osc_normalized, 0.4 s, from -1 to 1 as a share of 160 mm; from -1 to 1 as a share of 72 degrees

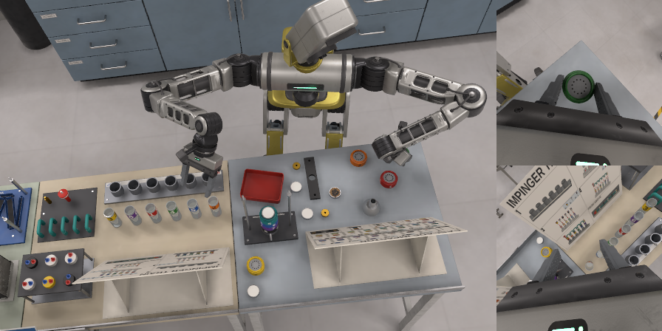R 494 -301 297, 52 -23 -82, -41 -91 0, 74. L 206 336 58, -41 40 -82, 70 72 1, 57. Base. Camera 1126 25 1625, -47 -12 -88, -10 99 -8

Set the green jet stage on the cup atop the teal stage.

[0.000, 0.000, 0.000, 0.000, 0.000, 0.000, -0.35, 0.282, -0.434, 0.129, 0.001, 0.002, -0.271, 0.14, 0.000, 0.000, 0.000]
